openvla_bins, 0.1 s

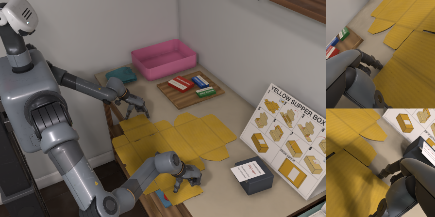R 105 314 1399, 1 81 58, 89 -27 37, 67, tips 17 -13 122, 28 97 126, 6 44 75, -13 40 67. L -132 39 1782, 1 80 60, -98 13 -17, 68, tips 17 13 122, 28 -99 125, 6 -44 75, -13 -41 67. Base. Camera 1123, -6 -79 -61

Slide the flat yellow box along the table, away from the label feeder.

126 123 128 127 124 126 169 128 128 128 128 128 128 128 128 128 128 128 128 126 127 121 128 130 126 159 128 125 129 128 129 127 128 128 128 128 128 128 128 128 128
